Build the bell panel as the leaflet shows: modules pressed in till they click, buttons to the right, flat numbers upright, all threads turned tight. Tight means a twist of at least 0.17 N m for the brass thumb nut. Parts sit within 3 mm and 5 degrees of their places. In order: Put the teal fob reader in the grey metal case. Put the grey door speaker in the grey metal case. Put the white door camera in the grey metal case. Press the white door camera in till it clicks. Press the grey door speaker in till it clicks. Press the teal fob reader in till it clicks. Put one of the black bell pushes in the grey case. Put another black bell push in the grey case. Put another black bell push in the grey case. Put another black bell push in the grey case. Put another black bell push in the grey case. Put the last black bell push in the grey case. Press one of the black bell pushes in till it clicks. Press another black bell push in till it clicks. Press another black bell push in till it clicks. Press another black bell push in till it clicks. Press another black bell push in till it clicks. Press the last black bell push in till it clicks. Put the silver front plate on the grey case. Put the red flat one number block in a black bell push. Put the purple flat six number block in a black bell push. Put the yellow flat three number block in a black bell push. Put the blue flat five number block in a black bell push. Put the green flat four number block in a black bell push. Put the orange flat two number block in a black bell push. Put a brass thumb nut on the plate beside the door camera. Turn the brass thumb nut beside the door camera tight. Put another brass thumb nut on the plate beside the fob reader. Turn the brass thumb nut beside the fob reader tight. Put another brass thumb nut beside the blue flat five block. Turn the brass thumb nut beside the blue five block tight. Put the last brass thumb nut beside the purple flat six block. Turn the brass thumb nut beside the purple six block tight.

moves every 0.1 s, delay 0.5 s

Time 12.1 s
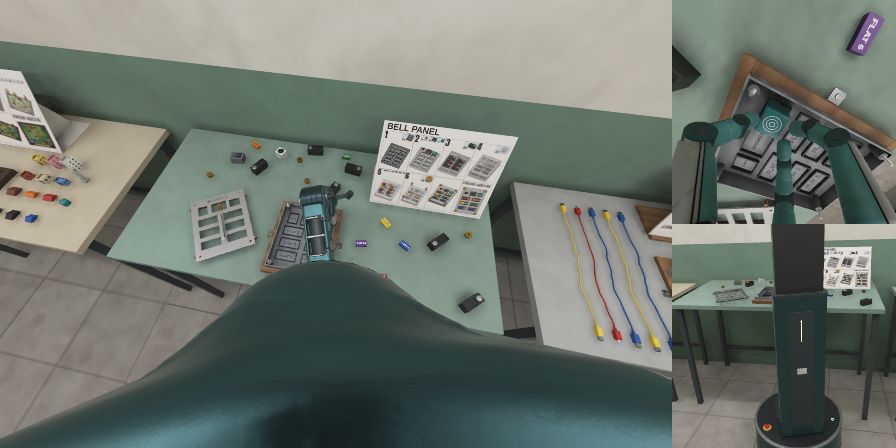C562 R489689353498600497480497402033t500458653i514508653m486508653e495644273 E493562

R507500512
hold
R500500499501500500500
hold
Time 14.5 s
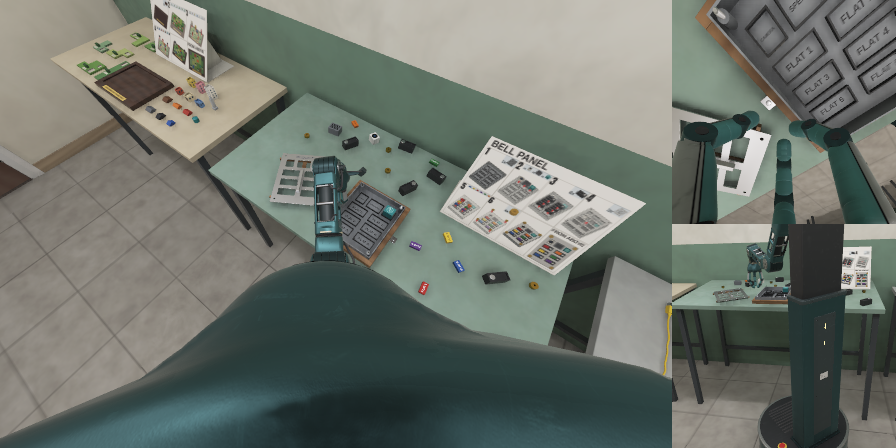C562 R499684373500600500471500404032t500458653i514508653m486508653e497636291 E493562

B478498577
B479498573
B480498568
B482499562
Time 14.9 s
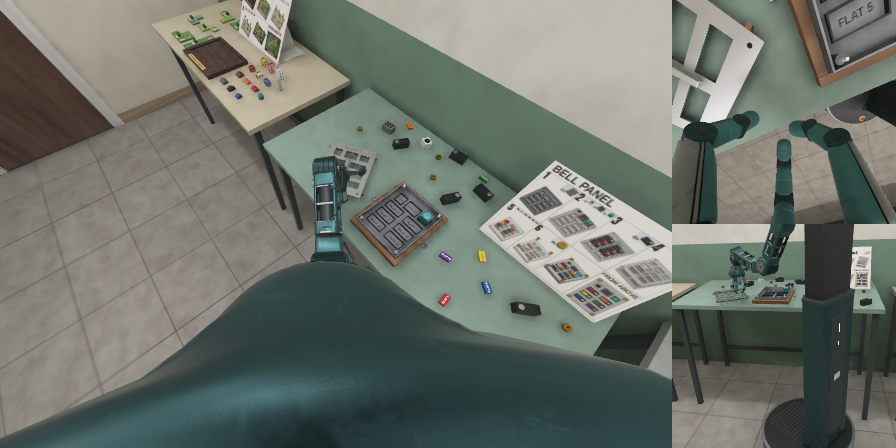C562 R499684373500600500471500404032t500458653i514508653m486508653e497636291 E493562

R501500500 B484499555
B486499548
B488499542
B491499533
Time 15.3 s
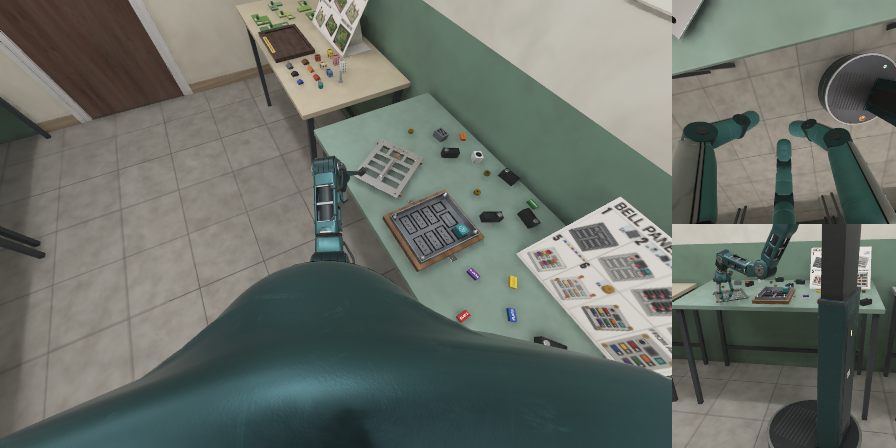C562 R499684373500600500471500404032t500458653i514508653m486508653e497636291 E493562

R501500500 B493499525
B495499516
R502500501
B503500499
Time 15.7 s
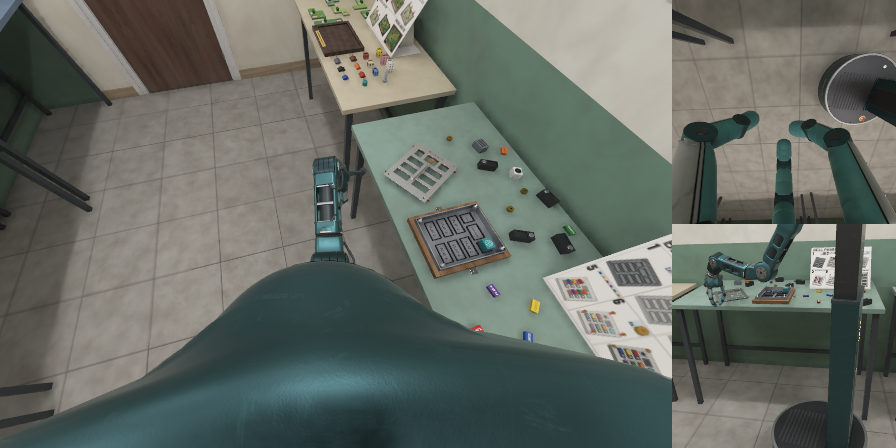C562 R499684373500600500471500404032t500458653i514508653m486508653e497636291 E493562

B511499491
R500501501 B519499484
B527499478
B534499474
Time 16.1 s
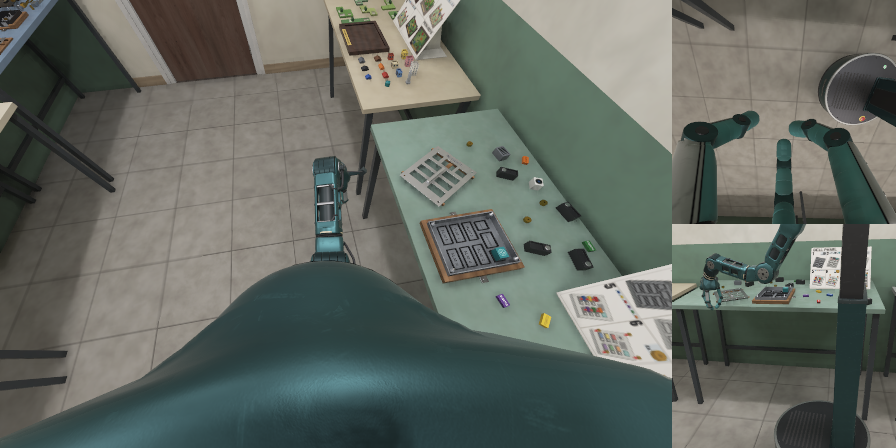C562 R500684373500600500471500404032t500458653i514508653m486508653e497636291 E493562

B542499466
R501501502 B548498459
B554498452
B559497447
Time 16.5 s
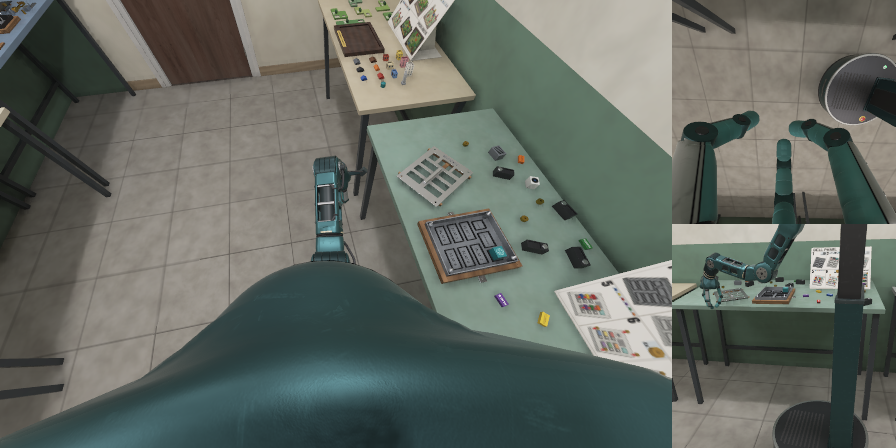C562 R500683374500600500471500404032t500458653i514508653m486508653e497636292 E493562

R501501501 B564497443
R501501501500501500500 B568496439
B572496436
B574495433
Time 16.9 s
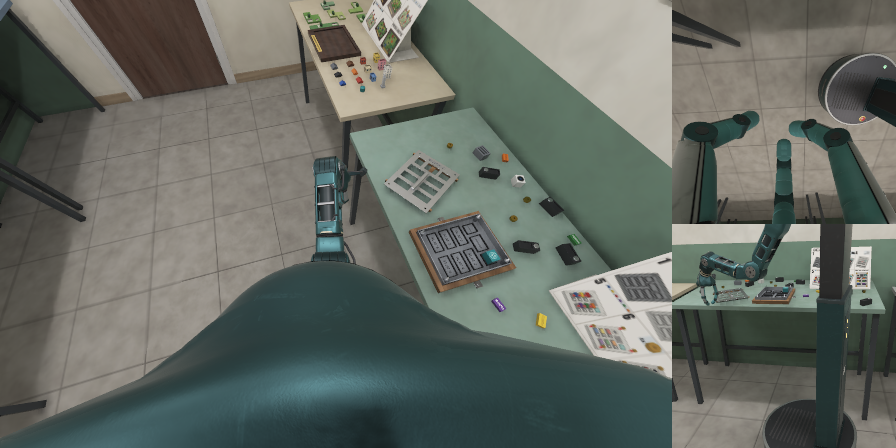C562 R500684373500600500471500404032t500458653i514508653m486508653e497636292 E493562

B574495432
R502500500 B574495432
B574495434
B573495435
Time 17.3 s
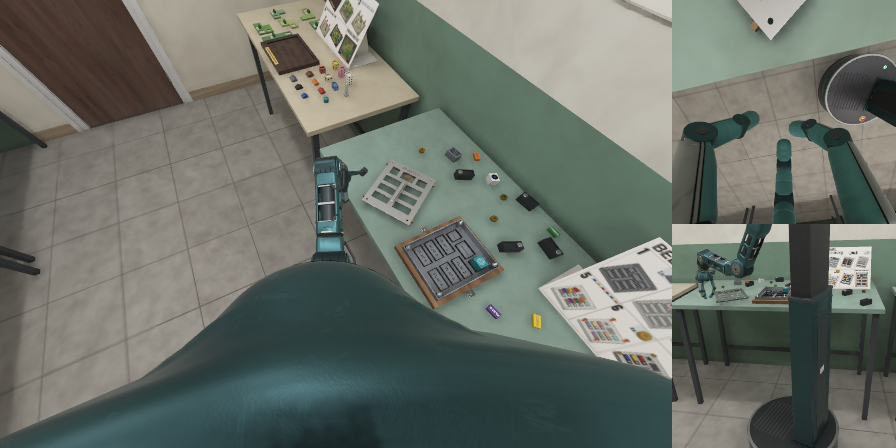C562 R500684373500600500470500404032t500458653i514508653m486508653e497636291 E493562

B570496437
B566496441
B562496445
B558497449
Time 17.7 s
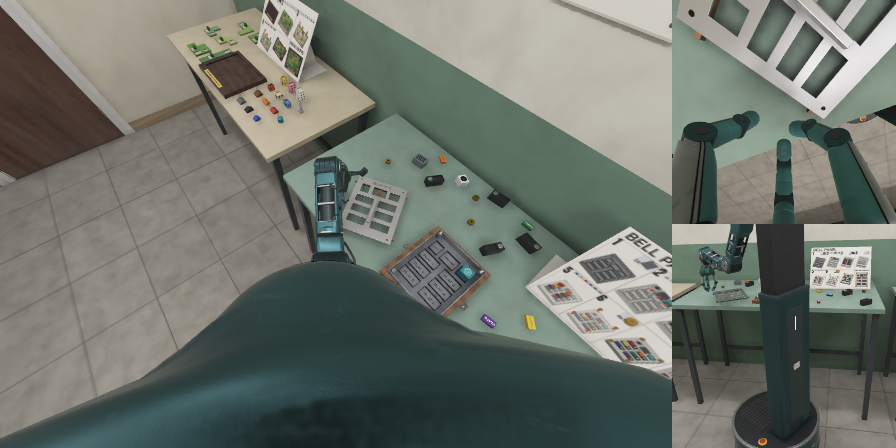C562 R500684373500600500470500405032t500458653i514508653m486508653e497636291 E493562

R500499499 B552497456
B545498461
B538498467
B531499475
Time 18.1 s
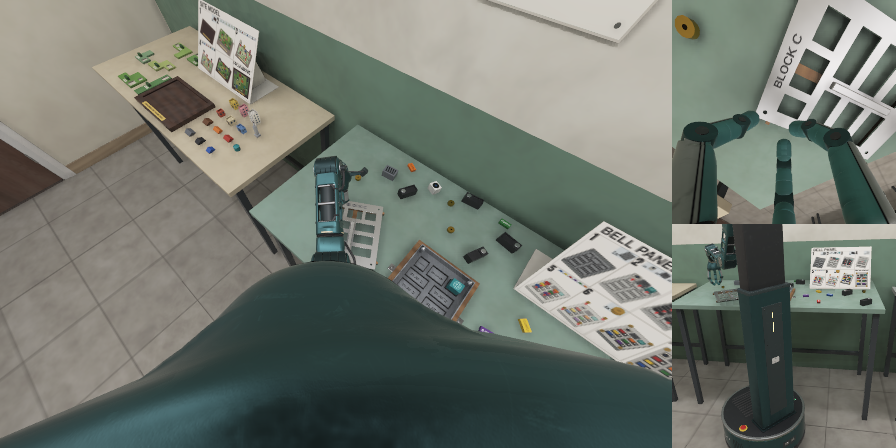C562 R500684373500600500470500405032t500458653i514508653m486508653e497636290 E493562

B524499482
R499499498 B515500490
B507500496
hold
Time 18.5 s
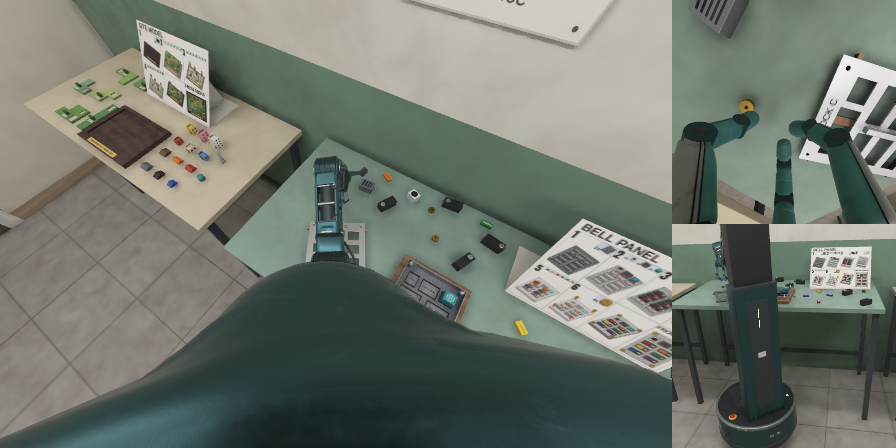C562 R500684373500600500470500405032t500458653i514508653m486508653e497636290 E493562

hold
R500499498500499500500
R500500500
R500501501500500500500
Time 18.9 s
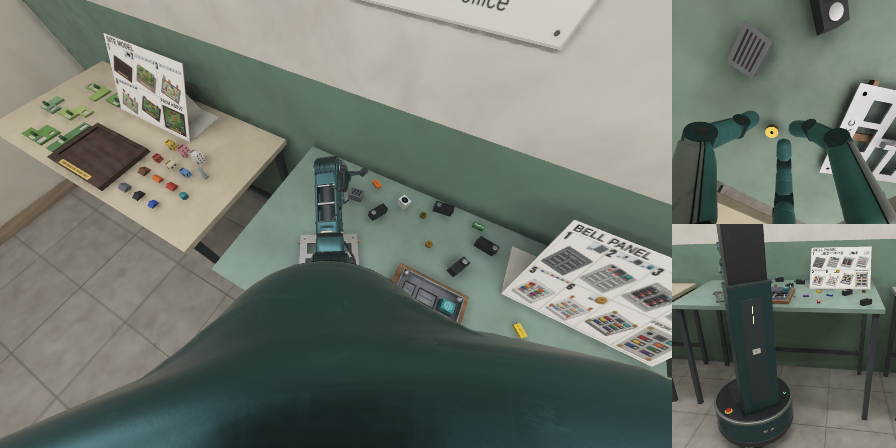C562 R500684373500600500470500405032t500458653i514508653m486508653e497636290 E493562

R500500501
hold
hold
hold
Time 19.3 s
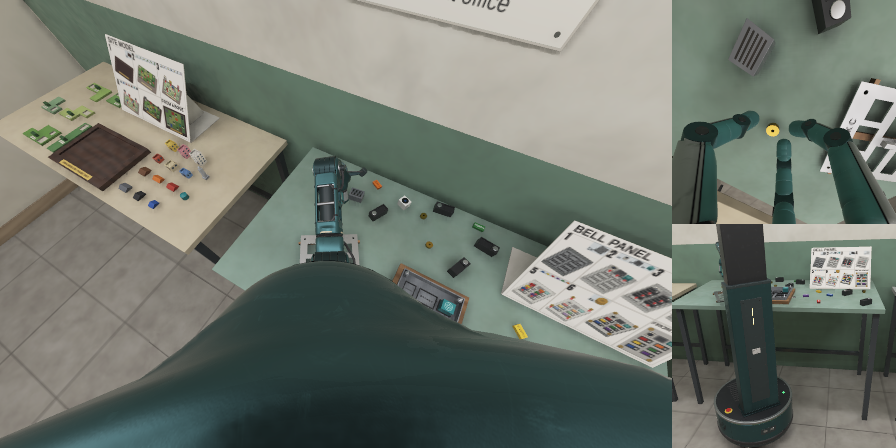C562 R500684373500600500471500404032t500458653i514508653m486508653e497636291 E493562

hold
R507500505
R515500510500501500500
R527499517500503500500
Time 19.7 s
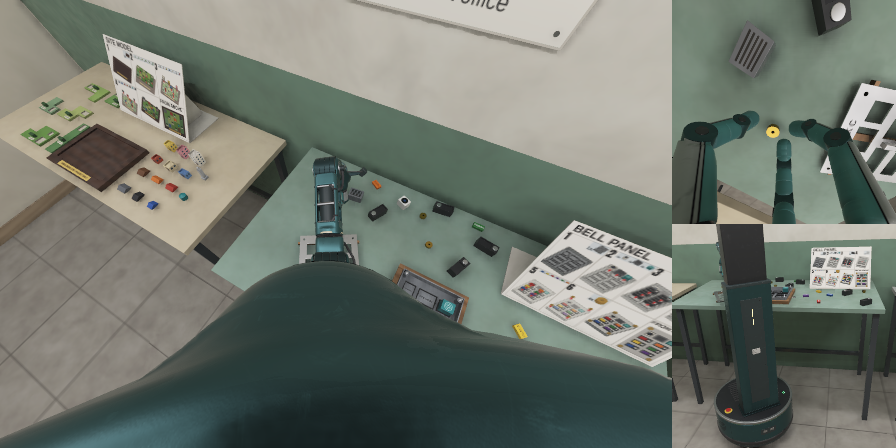C562 R500684373500600500471500404032t500458653i514508653m486508653e497636290 E493562

R535500522500504500500
R536504522500505500500
R530509519500505500500
R518512512
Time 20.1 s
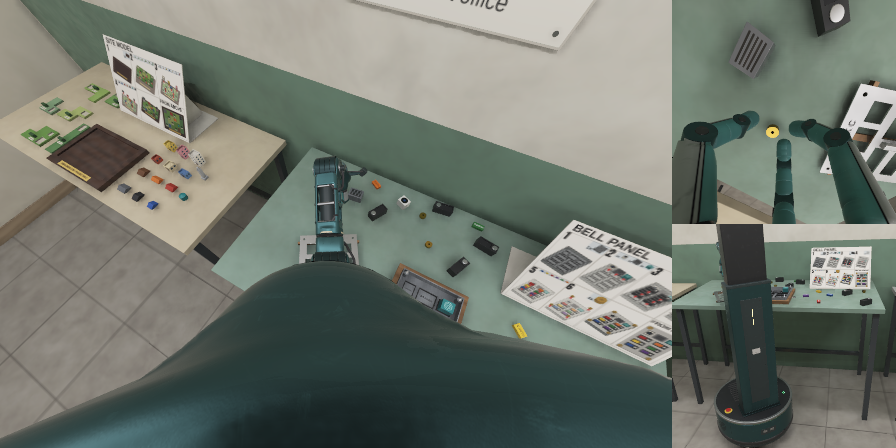C562 R501684373500600500471500404032t500458653i514508653m486508653e497636291 E493562

R508513505
R501509500
hold
R500500500
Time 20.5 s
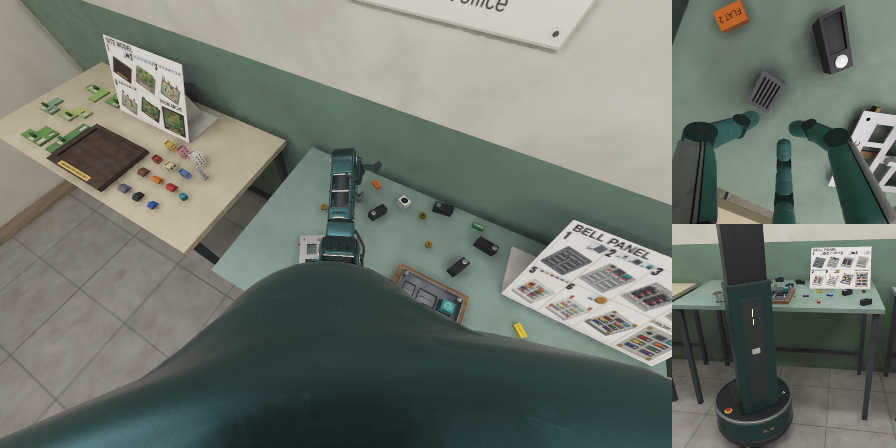C562 R513685381500600499466499406032t500458653i514508653m486508653e502630299 E493562

hold
hold
hold
hold
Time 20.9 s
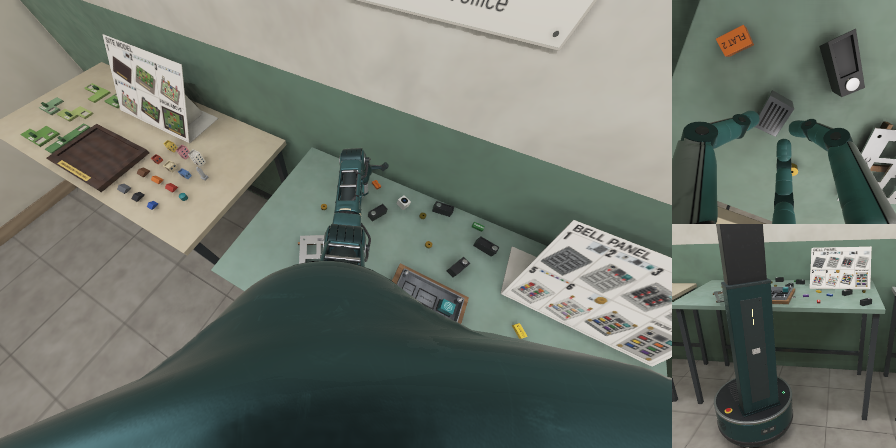C562 R518689384500600499463499407032t500458653i514508653m486508653e505627303 E493562

Rt500493500i503502500m497502500
Rt500491500
R500500500500501500500t500492500
Rt500495500
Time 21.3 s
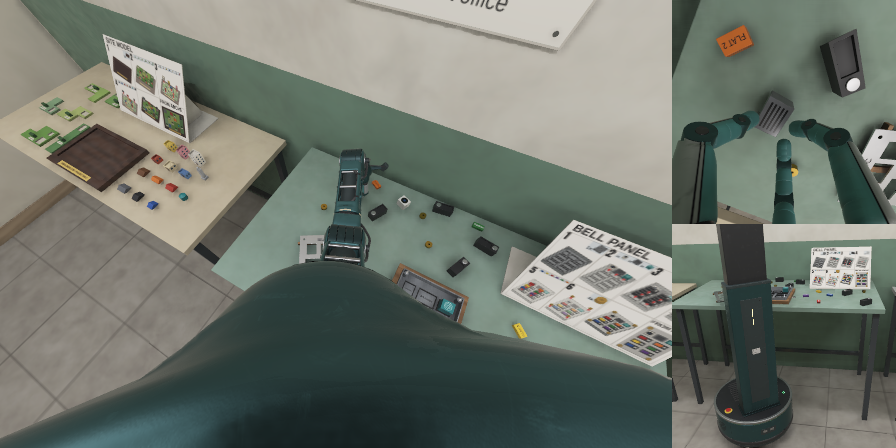C562 R518689384500600500463500407032t500458653i514508653m486508653e505627303 E493562

hold
hold
hold
hold
hold
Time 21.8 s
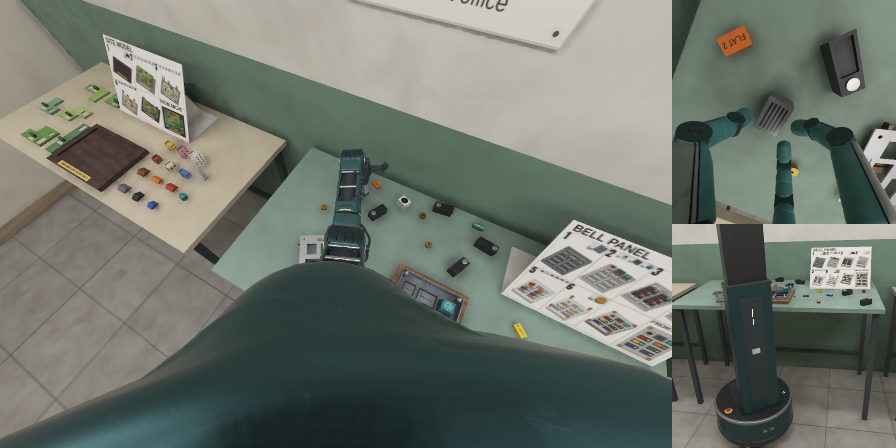C562 R518689384500600500463500407042t500450653i516509653m484510653e505627303 E493562

R499506499
R498512497
R498516497
R499515499
R501512501
R501508503
R501504502
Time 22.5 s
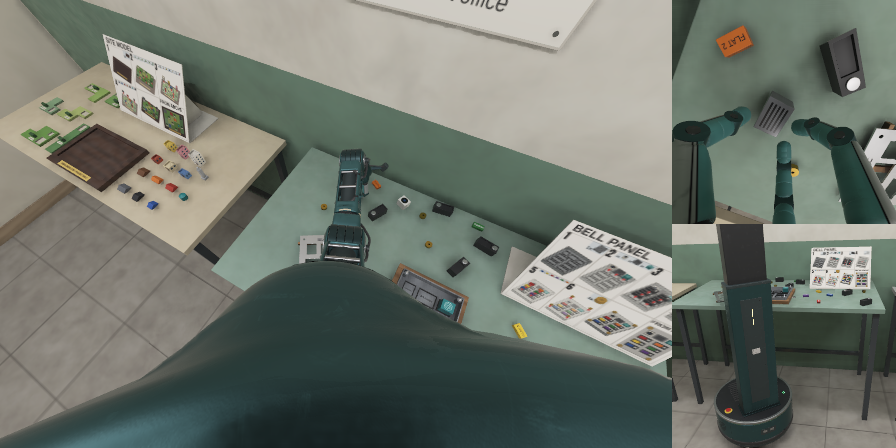C562 R518690384500600500463500407044t500448653i517510653m483510653e504627303 E493562

hold
hold
hold
hold
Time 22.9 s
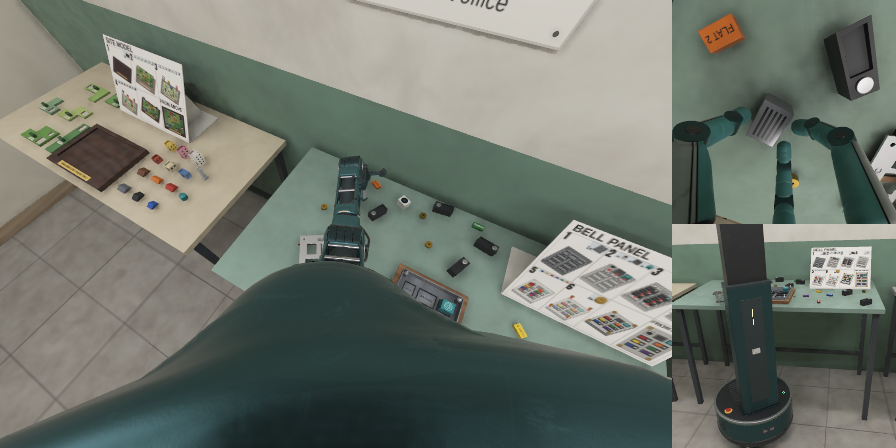C562 R518696384500600499463499407044t500448653i517510653m483510653e504627303 E493562

Rt500511500
hold
hold
R500500500t500504500
Rt500505499
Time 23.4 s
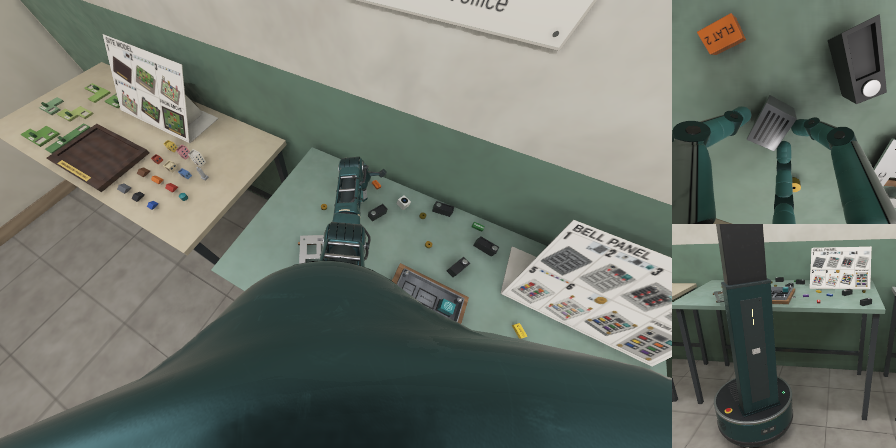C562 R518697384500600500463500407044t500448653i517510653m483510653e505626304 E493562

Rt500507498i501500499m500500499
Rt500508497
Rt500508497
Rt500508498
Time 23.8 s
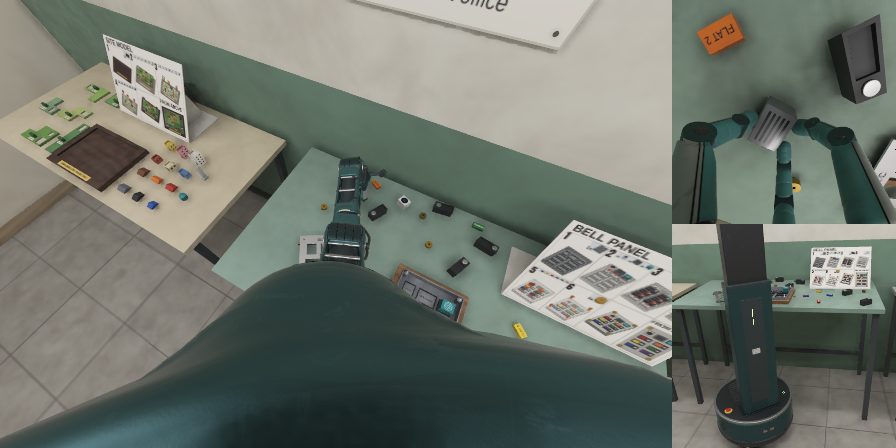C562 R518697384500600500463500407038t500457653i517510653m483510653e505626304 E493562

Rt500508499i499500501m501499500
hold
hold
R500488500
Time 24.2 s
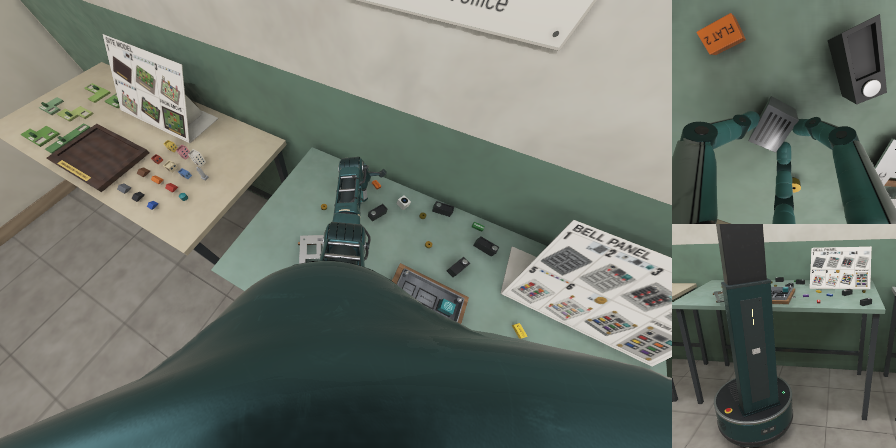C562 R518697384500600500463500407038t500459652i518510652m482510652e505626304 E493562

R500475500499501499500
R502462497500508500500
R505456491501518501500
R511463478501531502500
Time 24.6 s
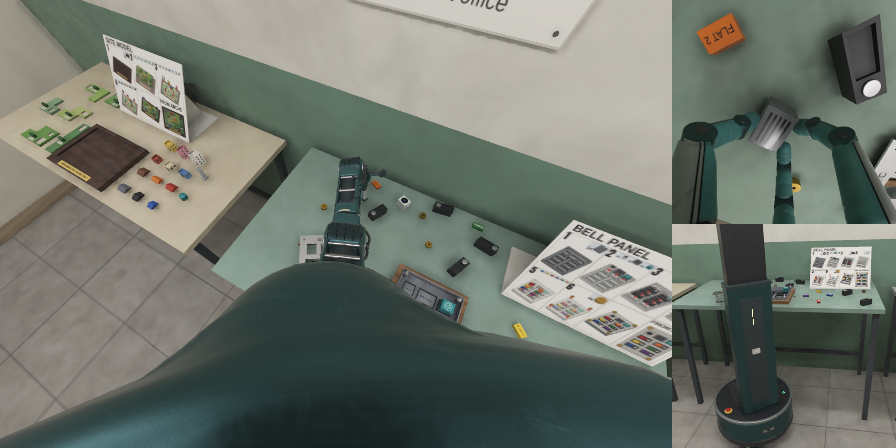C562 R518697384500600500463500407038t500460652i518510653m482510652e505626304 E493562

R517476467500542504500
R520489461500549505500
R520495460501551506500
R518500461503551507500
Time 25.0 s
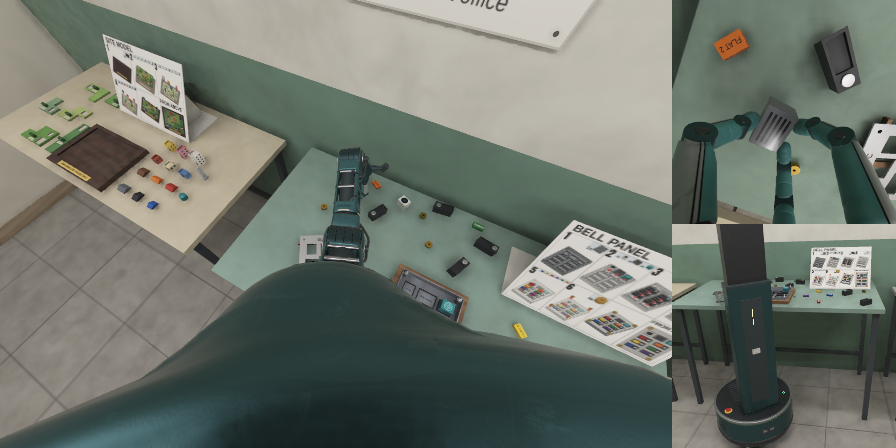C562 R519686383500600500456500410037t500460652i518510653m482510653e504627302 E493562

R516503463505551507500
R515505467508551508500
R515505471512550509500
R515504478515549510500
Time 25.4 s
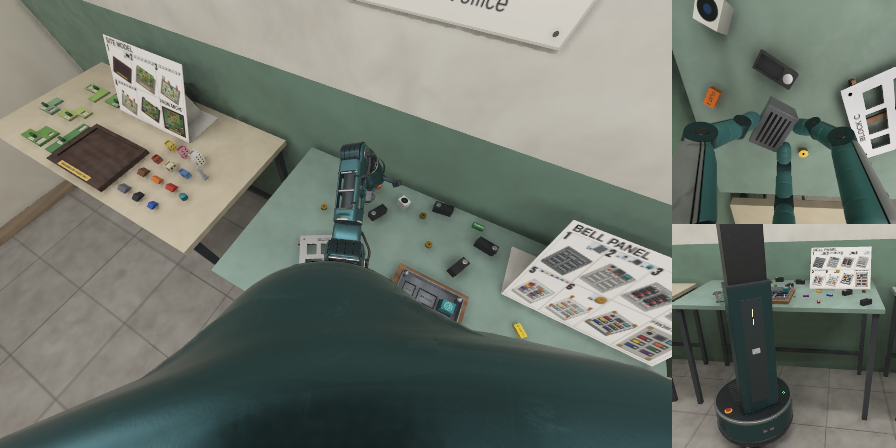C562 R525677370495600503413497451037t500460652i518510653m482510653e504632297 E493562

R515502483517547510500
R516500489520546511500
R516499492521544512500
R515499492521544513500
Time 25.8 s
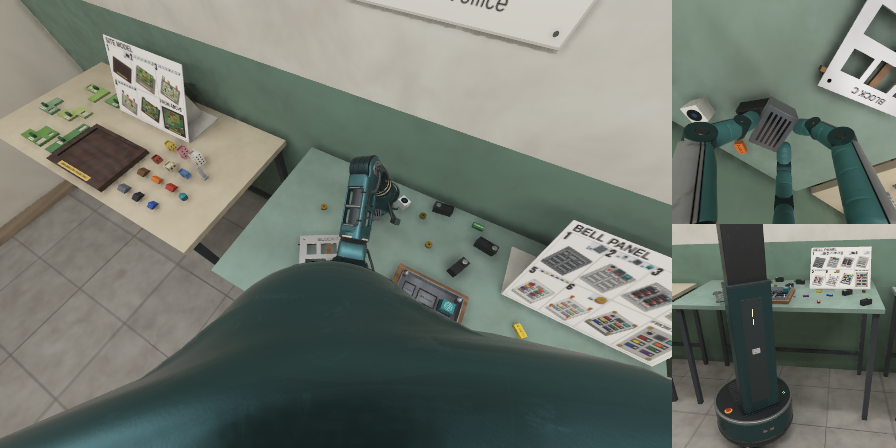C562 R531678356491598520403487519037t500460652i518510653m482510653e506637288 E493562

R515499490519544515500
R514501487517544517500
R513502485515543518500
R512501482514544519500
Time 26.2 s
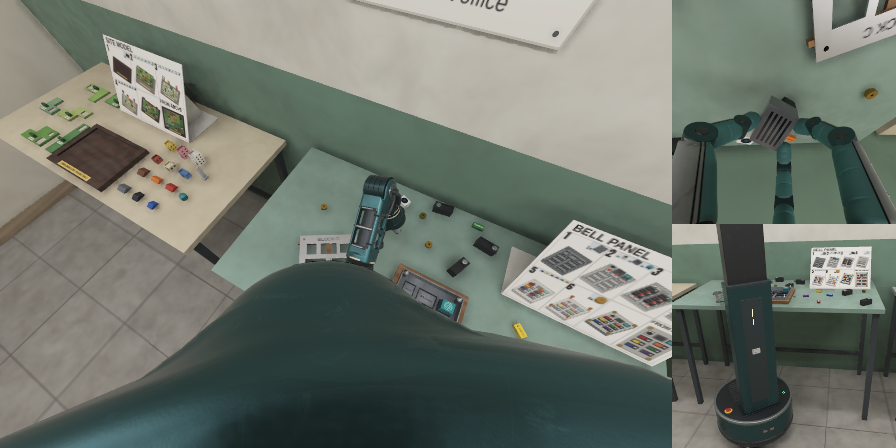C562 R538678351500587550438461568038t500460652i518511653m482510653e508642277 E493562

R512500481512544521500
R511499479510544522500
R511498478508544523500
R509498477507544524500
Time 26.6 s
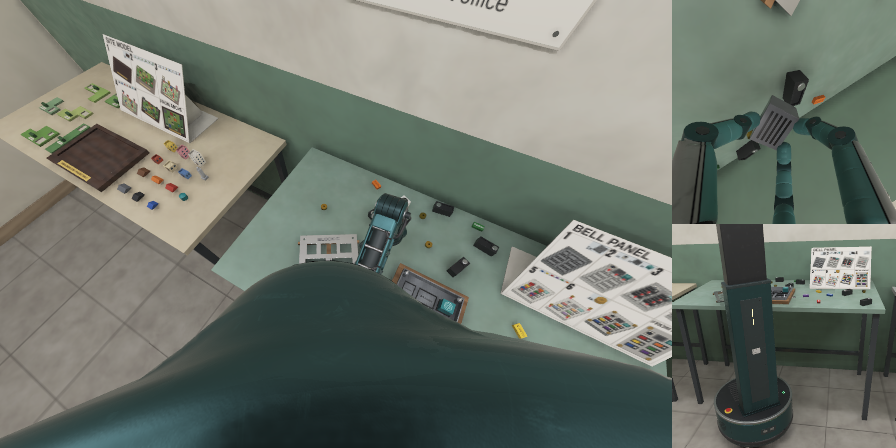C562 R544678347519573565498434575038t500460652i518511653m482510653e507645267 E493562

R508499475505544525500
R506501473502543525500
R504502471500543526500
R503503468498542526500
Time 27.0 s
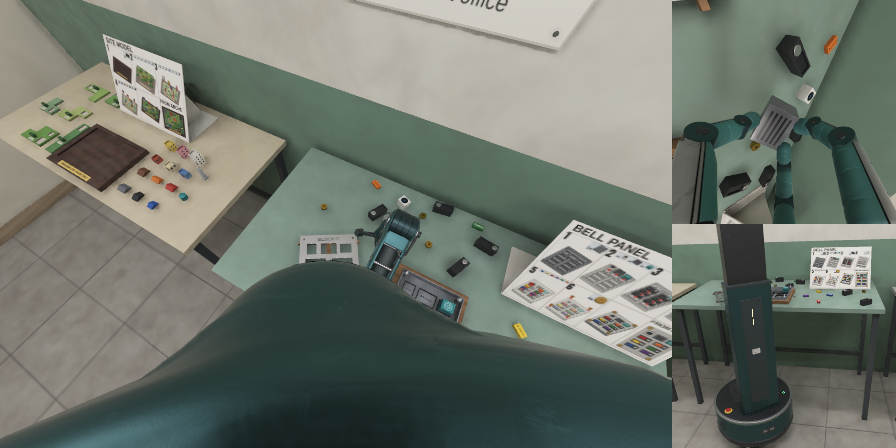C562 R549678338538572559558432545038t500460652i518511653m482510653e506647260 E493562

R504502466496543526500
R508500465495544525500
R511498464496545523500
R517496465497546520500
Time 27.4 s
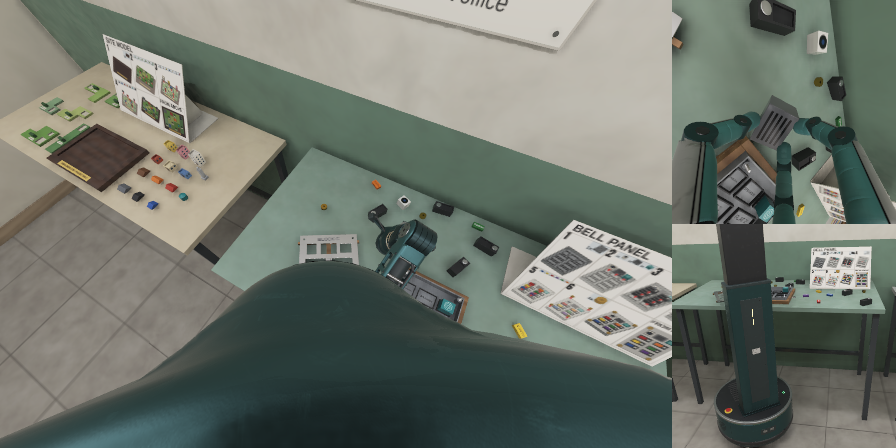C562 R552678327541583538591459493038t500460652i518511653m482511653e506647257 E493562

R521495465497548517500
R524496466498550513500
R525500465498550509500
R523505466498549505500
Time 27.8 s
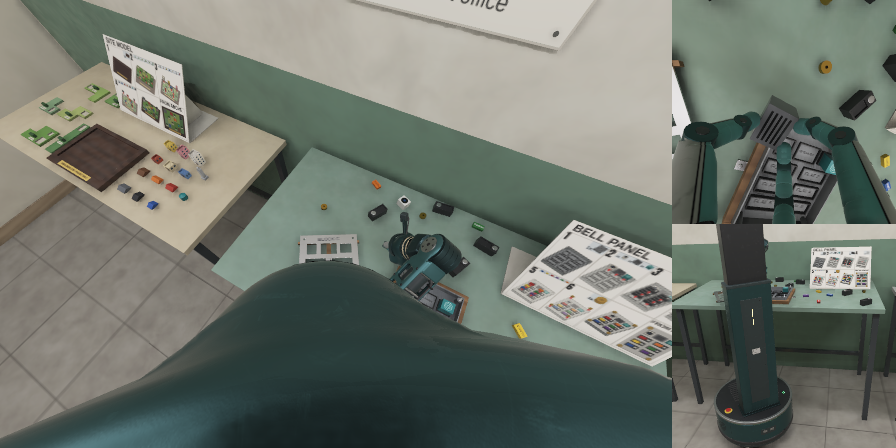C562 R554678313523597513579490439038t500460652i518511653m482511653e508647256 E493562

R519508468498546502500
R512512476499540500500
R506514486500531499500
R502509494500518499500
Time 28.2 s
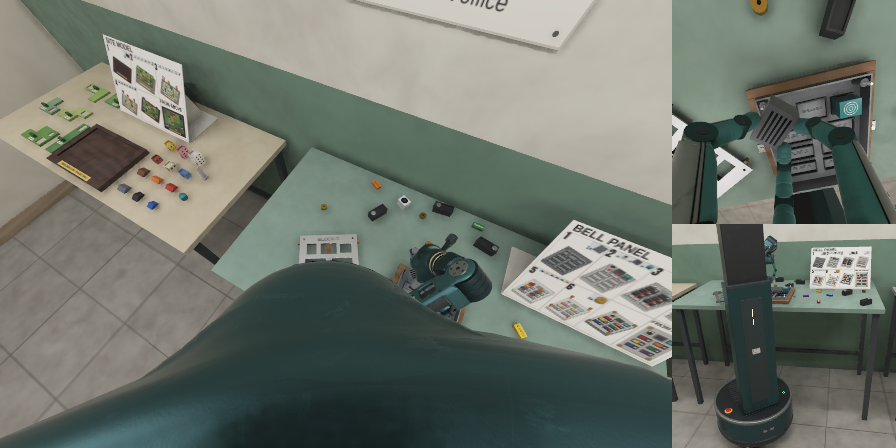C562 R562677298503600501522501402038t500460652i518511653m482511653e511647253 E493562

R501503498
hold
R500501500500500499500
hold
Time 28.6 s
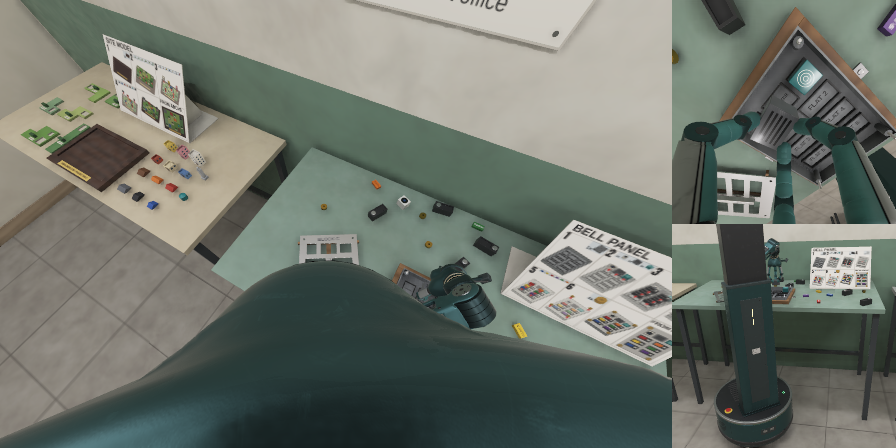C562 R569681286499600500461499408038t500460652i518511653m482511653e507648250 E493562

hold
hold
R500509502499500502500
R500518503499500503500
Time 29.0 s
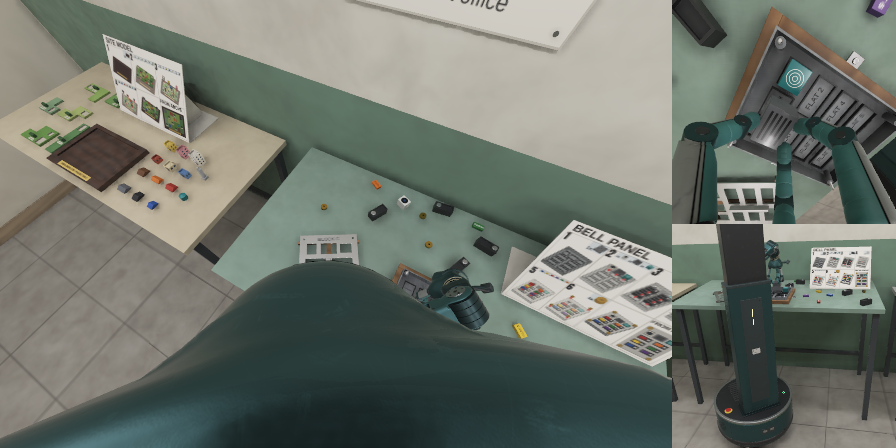C562 R570682285500600500451500413038t500460652i518511653m482511653e504648249 E493562

R500522502
R500519501500500501500
R500514500
R500509500
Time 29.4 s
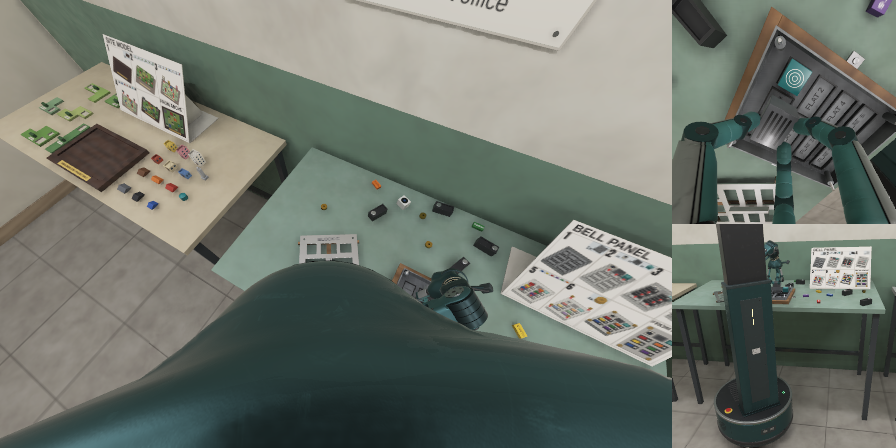C562 R570683285500600500451500413038t500460652i518511653m482511653e503648249 E493562

R500505500
hold
hold
hold
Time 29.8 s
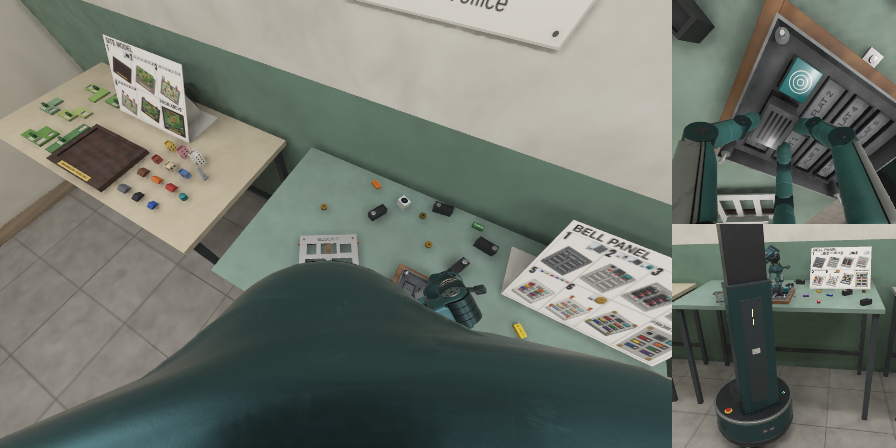C562 R570691286497600499451497413038t500460652i518511653m482511653e503648248 E493562

hold
Rt500485499i500500498m499501499
Rt500476498i501500497
Rt500474498i501501497m498501499
Rt500495500i501501499m499500500
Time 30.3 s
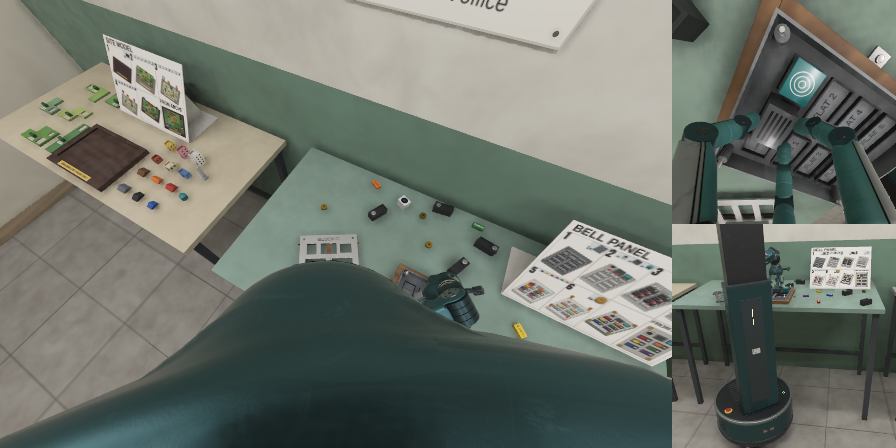C562 R570693286497600499451498413038t500460652i518511653m482511653e503648248 E493562

Rt500508502i500500502
Rt500514502m501500501
Rt500512501
hold
Ri499499500m501499500
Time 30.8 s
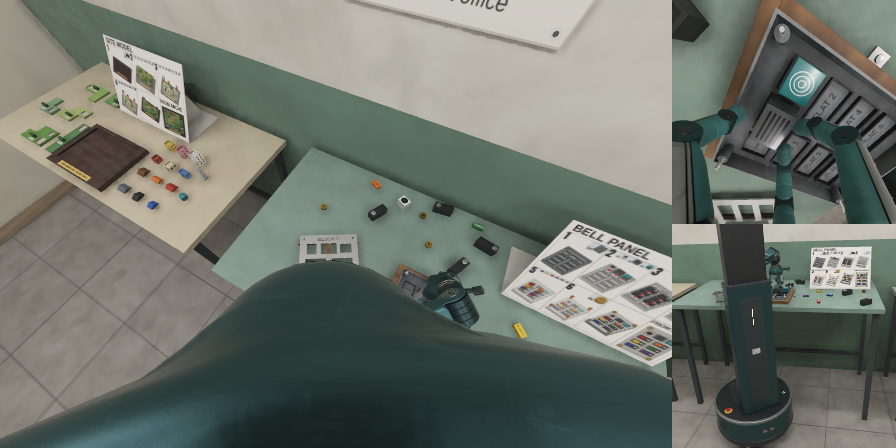C562 R570693286497600499451498413051t500442651i519511651m481511652e503648248 E493562

Rm502499500
Ri498499499
Rm502499499
hold
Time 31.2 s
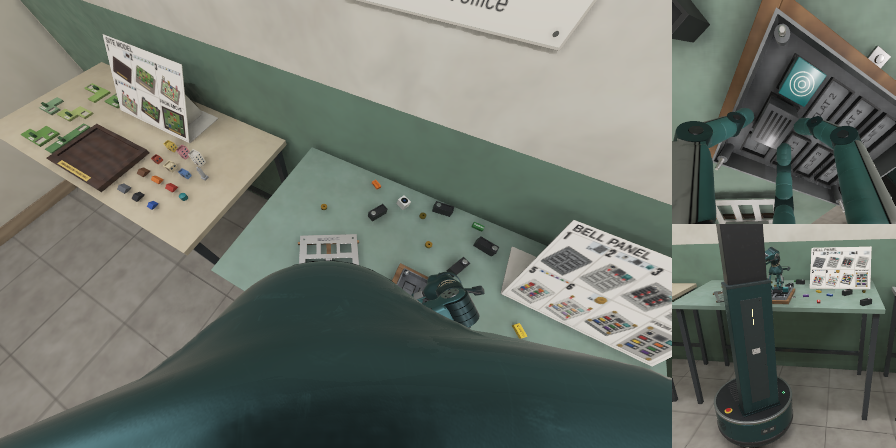C562 R570693286497600499451498413045t500453653i519511653m481511653e503648248 E493562

R500499500
R500496500
R499489500m500500499
R498482502500499500500i501500500m499501500
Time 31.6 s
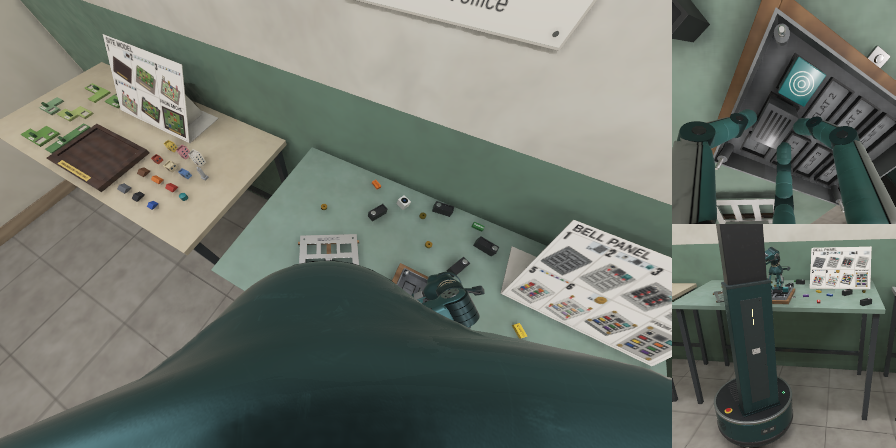C562 R570693286497600499451498413042t500455653i519511652m481511653e503648248 E493562

R491477512500493500500
R482476523501486500500
R472482535501479501500
R466490543501475501500
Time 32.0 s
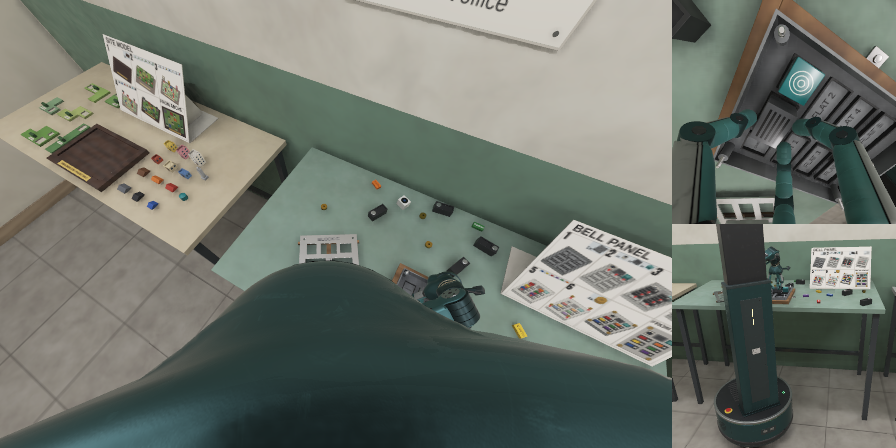C562 R570692286497600499451498413040t500455653i518510652m483510652e503648248 E493562

R464496547501473501500
R464500547502472500500
R464502546501470500500
R463503546501470500500
